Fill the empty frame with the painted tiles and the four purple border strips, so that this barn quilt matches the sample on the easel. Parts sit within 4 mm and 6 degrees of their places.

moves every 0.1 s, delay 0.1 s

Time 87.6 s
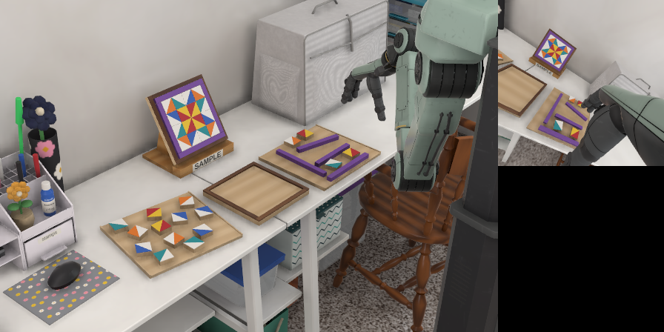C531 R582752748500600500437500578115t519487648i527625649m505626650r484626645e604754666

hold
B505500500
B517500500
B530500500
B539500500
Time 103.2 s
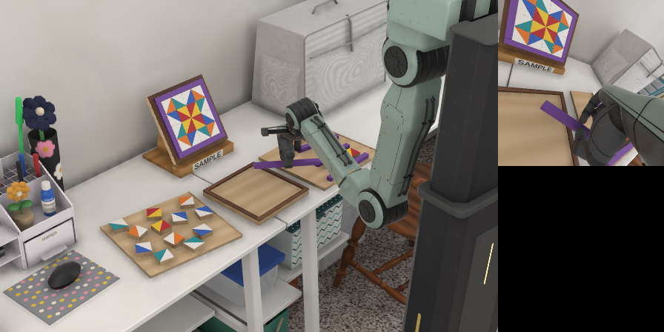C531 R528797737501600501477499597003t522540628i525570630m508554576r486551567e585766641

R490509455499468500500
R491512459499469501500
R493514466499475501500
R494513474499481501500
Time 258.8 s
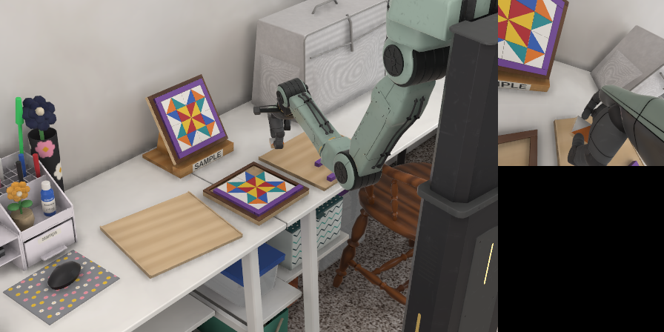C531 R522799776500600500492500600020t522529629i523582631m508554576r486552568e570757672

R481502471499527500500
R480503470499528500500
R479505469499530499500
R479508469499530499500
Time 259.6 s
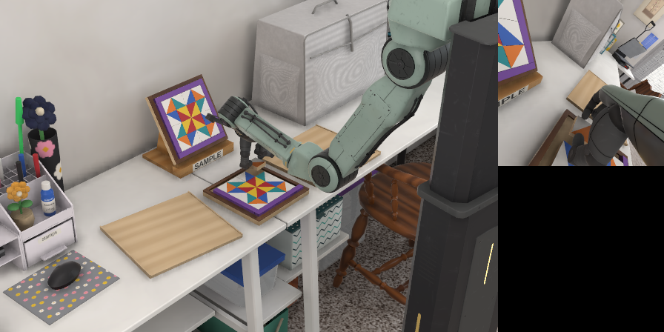C531 R507804752500600501565499576020t522529629i523582631m508554576r486552568e554754667

hold
hold
R500500500
hold
hold
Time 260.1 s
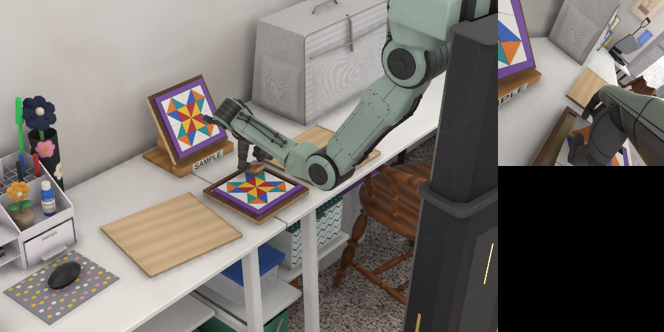C531 R506804751501600500567499574020t522529629i523582631m508554576r486552568e552753668

R500501500
R500503500
R500505501
R500505501
R500505500
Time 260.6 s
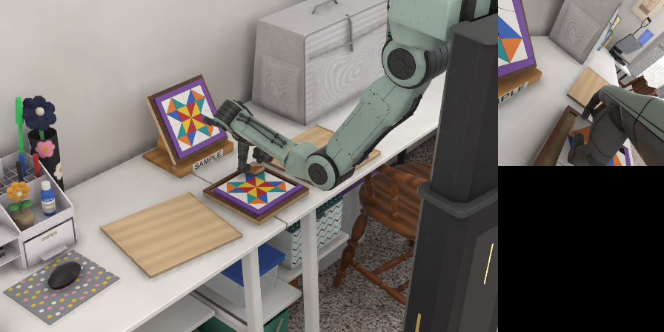C531 R506806751501600500567499574020t522529629i523582631m508554576r486552568e552753668

R500506500
R500506500
R500505500
R500504499
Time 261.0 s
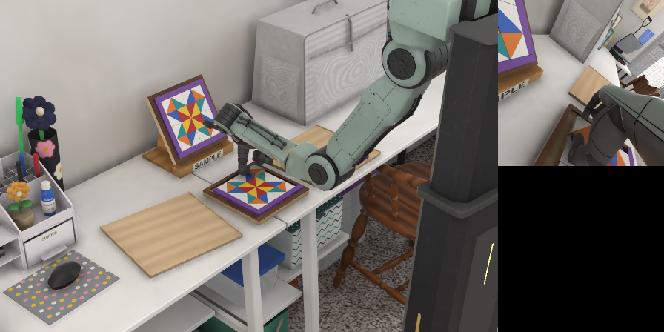C531 R506809751501600500567499574020t522529629i523582631m508554576r486552568e552753668

R500502497
R500501496
R500501498
hold
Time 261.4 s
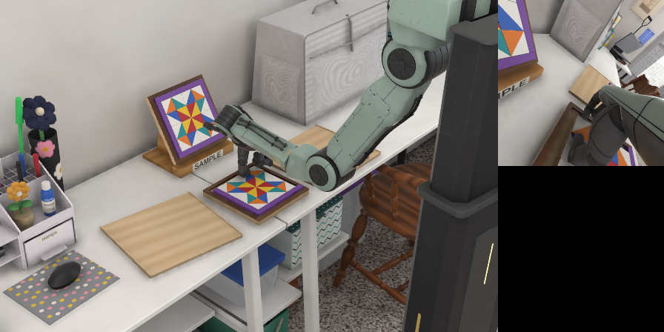C531 R506809751500600500567499574020t522529629i523583631m508554576r486552568e552753667

hold
Rt500503499i501496498
Rt500501500i500499500
Rt500499500i500501500
hold
Rt500498500i500501500
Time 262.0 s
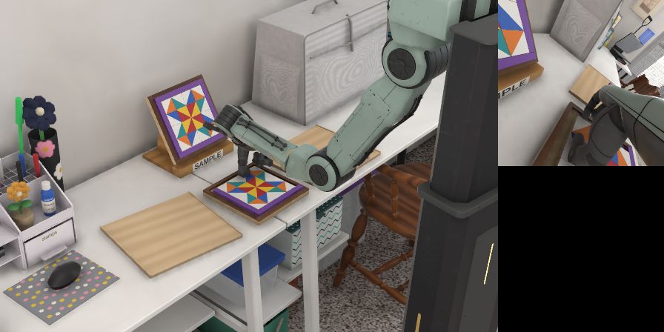C531 R506809750500600500567500574021t522529628i523583631m508554576r486552568e552753667

Rt500498500i500502500
Rt500497501i500502500
Rt500497501
R500499500t500497501
R500494500
